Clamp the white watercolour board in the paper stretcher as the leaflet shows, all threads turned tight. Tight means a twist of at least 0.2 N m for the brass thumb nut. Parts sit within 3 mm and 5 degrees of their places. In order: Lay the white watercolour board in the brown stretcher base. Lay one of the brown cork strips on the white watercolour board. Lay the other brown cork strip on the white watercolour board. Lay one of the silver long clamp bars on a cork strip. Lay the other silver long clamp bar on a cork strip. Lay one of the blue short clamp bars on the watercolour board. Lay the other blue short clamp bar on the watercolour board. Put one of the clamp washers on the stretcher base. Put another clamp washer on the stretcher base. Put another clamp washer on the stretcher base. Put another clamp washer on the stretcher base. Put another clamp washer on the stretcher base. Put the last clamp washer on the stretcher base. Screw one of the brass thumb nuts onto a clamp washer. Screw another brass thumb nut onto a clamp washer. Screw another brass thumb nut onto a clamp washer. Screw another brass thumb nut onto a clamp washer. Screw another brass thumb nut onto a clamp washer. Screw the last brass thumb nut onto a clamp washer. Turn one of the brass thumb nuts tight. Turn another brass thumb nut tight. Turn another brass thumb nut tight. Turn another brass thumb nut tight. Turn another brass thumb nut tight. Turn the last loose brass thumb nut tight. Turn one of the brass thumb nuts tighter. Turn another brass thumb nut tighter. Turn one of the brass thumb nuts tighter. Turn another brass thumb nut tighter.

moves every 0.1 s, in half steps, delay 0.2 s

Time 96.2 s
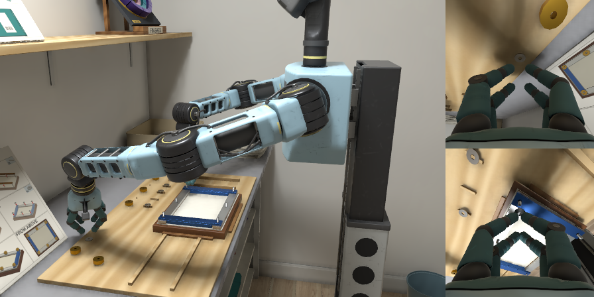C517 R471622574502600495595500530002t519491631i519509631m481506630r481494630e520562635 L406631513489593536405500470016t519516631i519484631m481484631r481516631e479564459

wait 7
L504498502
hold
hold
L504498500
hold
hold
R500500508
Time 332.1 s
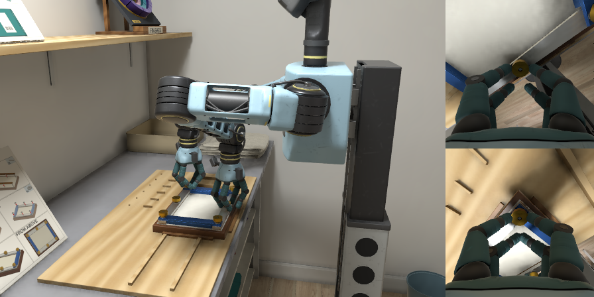C517 R471627577500600500587500550019t519482630i519517630m481506627r481496627e522567635 L504629541500600500579500562026t519522631i519480631m481484631r481516631e475539480

Ri493466480 Lt500499500i500501500
Ri493466480 L500498498502506500500t500492497i500514495m500510496r500490496
Ri493466480 L500498498502508500500t500483493i500527487m500523488r500477488
Ri493466480 L498500498500522500500t500478489i500534481m500529481r500471481
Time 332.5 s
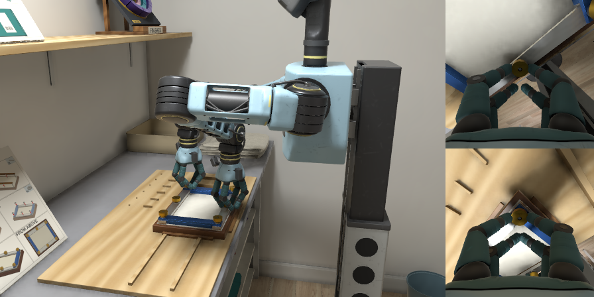C517 R471627577500600500587500549019t519482630i519517630m481506627r481496627e522567635 L505629541500600500581500559022t519519631i519481631m481489630r481511630e475539480

Ri493466480 L496498498500536500500m500524484r500476484
Ri493466480 L494498496500546500500t500478490m500525484r500476484
Ri493466480 L494498496500548500500i500533481
Ri493466480 L496498498500534500500
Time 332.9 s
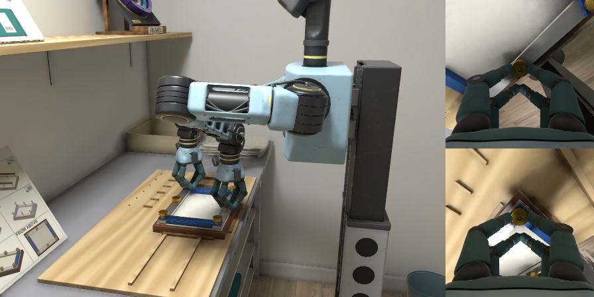C517 R471627577500600500587500549019t519482630i519517630m481506627r481496627e522567635 L504629540500600500587500549018t519518630i519483631m481495628r481505628e475539479

Ri493466480
Ri493466480
Ri493466480
Ri493466480
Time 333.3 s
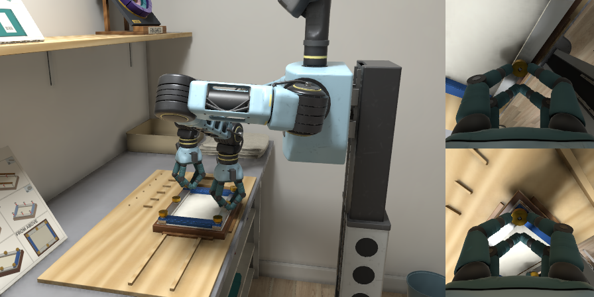C517 R471627577500600500587500549019t519482630i519517630m481506627r481496627e522567635 L503629540501600500595500530019t520518630i519483631m481495628r481505628e475538479

Rt501516494i498474487m500483490r500517490 Lt499483493i501526487m500519488r500481488
R502498500502496502500t500506498i498490497m500494497r500506497 L502498498502498500500t499494498i500509497m500507497r500493497
R502498500502492502500t500499500i500501500m500501500r500499500 L504498498502494500500t500501500i500499500m500499500r500501500
R504498500500488500500t500497500i500503500m500503500r500497500 L504498500500490500500t500503500i500497500m500497500r500503500
R504498500500486500500t500495500i500505500m500505500r500495500 L504500500500488500500t500505500i500495500m500495500r500505500
R504498500500486500500t500493500i500506500m500512502r500487502 L504500500500488500500t499507500i500494499m500487501r500513501e502496508
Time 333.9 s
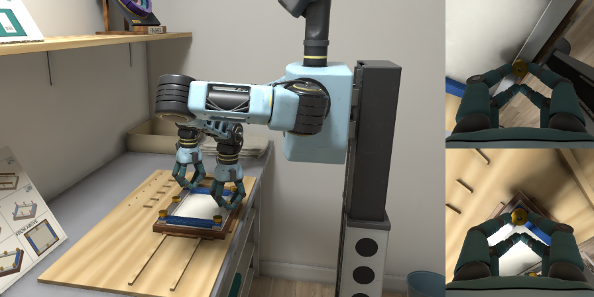C517 R471627577499600500585500552022t519481630i519519631m481508628r481494627e522567635 L503628540501600500594499533023t520520630i519481631m481493629r481507629e475538478

R504500500500486500500t500496501i500504500m500513503r500486503 L504500500500486500500t499505500i500495500m500486502r500514502
R504500500500486500500t500499501i500501500m500511503r500488503 L504498498500486500500t499500500i500498500m500488502r500512502
R504498500500486500500m500507502r500492502 L504496498500486500500
R502484500r500495501 L504484498m500496501r500504501
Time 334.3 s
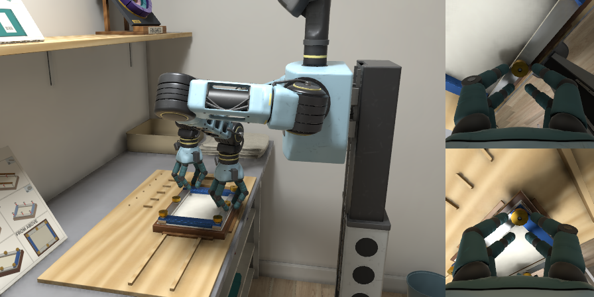C517 R472627578500600500581500559033t519475631i519524631m481519630r481482629e522567635 L504628540501600500592499540035t520526630i519475631m481482630r481519630e475538479

R502464502t500495500i500506501m500508501r500491501 L502464498t499500501
R506438508t500483500i500518500m500519500r500481500 L498434492
R511420518t500477500i500524500m500524500r500476500 L491414482t499507500i500494500m500492500r500507500
R522424549 L474422451t500518500i500482500m500481500r500519500
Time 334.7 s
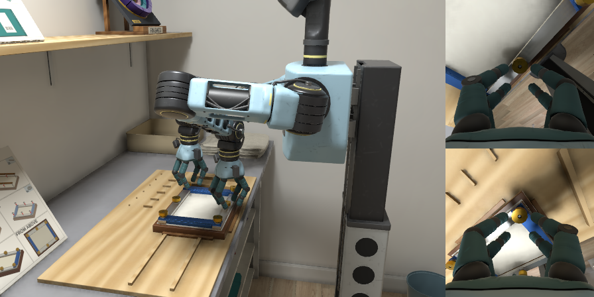C517 R472624578500600500577500563037t519473631i519527631m481526631r481474631e522566636 L504625540501600500589499545033t519524631i519475631m481477631r481523631e475537479

R533442579 L457444420t500523500i500477500m500476500r500524500
R540464604r500495500 L444468398
R546480612 L440482390
R546486612 L436490385
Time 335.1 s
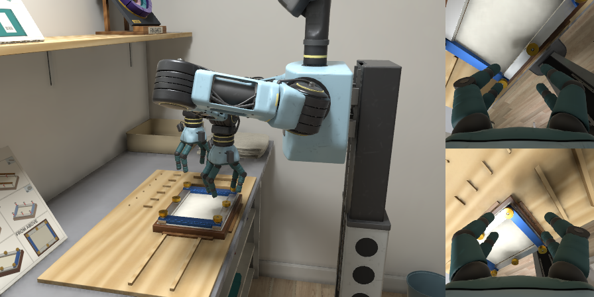C517 R476612588499600500577501563079t519452631i519547631m481547631r481453631e527560642 L498612531501600501589499545069t518544632i519459631m481458631r481542631e476529466

R542490604m500501500 L436492383i500498500
R533490583 L436492383e571508379
R524494559 L436492385
R515496531 L438494388
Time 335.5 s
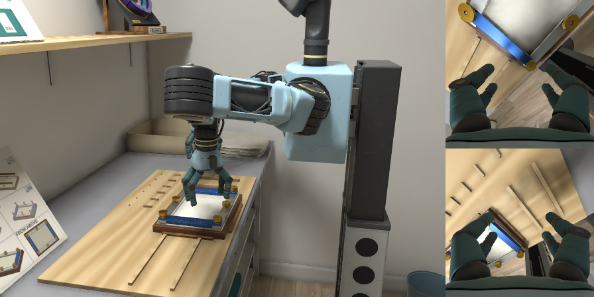C517 R483609607499600500577501563080t519452631i519548631m481548631r481452631e543556653 L487610512501600501589499545081t518549631i519452631m481452631r481548631e484529442

L442494396
L455496414e558532440
L468496439e539526464
R502500500 L481498465
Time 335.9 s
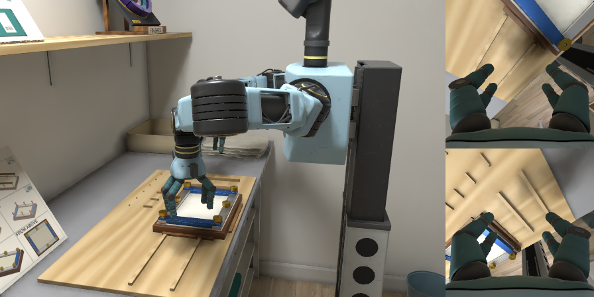C517 R485609612499600500577501563080t519452631i519548631m481548631r481452631e549554655 L477609493501600501589499545081t518549631i519452631m481452631r481548631e498533424

hold
hold
hold
hold
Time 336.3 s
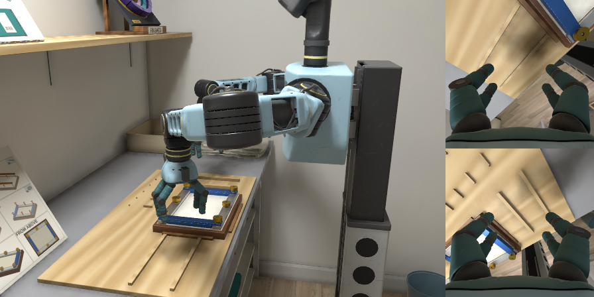C517 R485609612500600500577500563080t519452631i519548631m481548631r481452631e549554655 L473609487501600501589499545081t518549631i519452631m481452631r481548631e503537419

hold
hold
hold
hold
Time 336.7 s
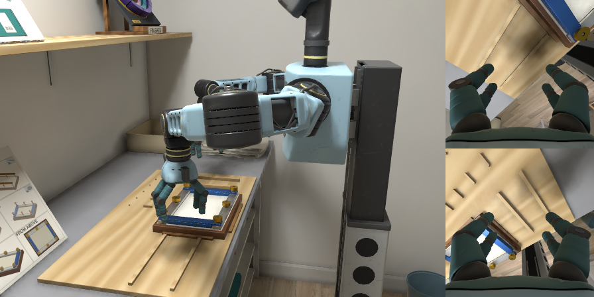C517 R485609612500600500577500563080t519452631i519548631m481548631r481452631e549554655 L473609487501600500589499545081t518549631i519452631m481452631r481548631e503536419

hold
hold
hold
hold
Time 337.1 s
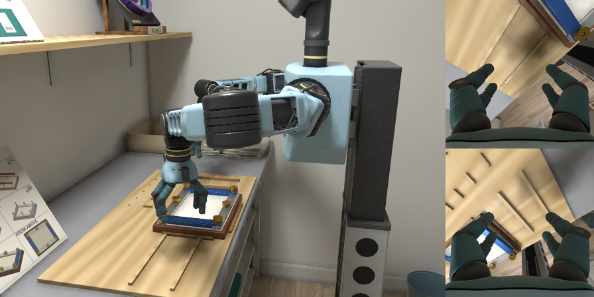C517 R485609612500600500577500563080t519452631i519548631m481548631r481452631e549554655 L473609487501600500589499545081t518549631i519452631m481452631r481548631e503536419

done
